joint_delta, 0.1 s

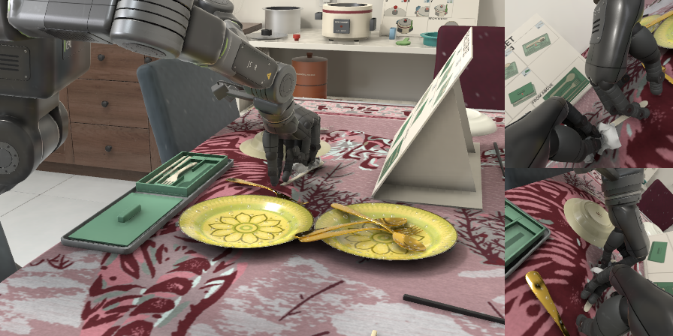R joints 98 36 -117 96 99 -34 -16, 488 -88 770, -3 -9 -100, 34 94 -9, 23, tips 15 28 124, 24 66 126, 7 66 126, -10 41 66, -22 39 60. L joints 82 30 -102 99 25 -42 69, 542 7 768, 19 -13 -97, -82 52 -23, 0, tips 19 -39 126, 25 -50 126, 6 -42 123, -10 -43 56, -22 -42 51. Torso joints 227. Base. Camera 479 -1302 1197, -3 95 -32, 100 3 -1

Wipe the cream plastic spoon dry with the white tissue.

R500500500499501500499501t500499501i500500500m500500500r500500500l500500500 L511505493485527518480500t497488496i497507498m500500500r500500500l501501500 B500500500
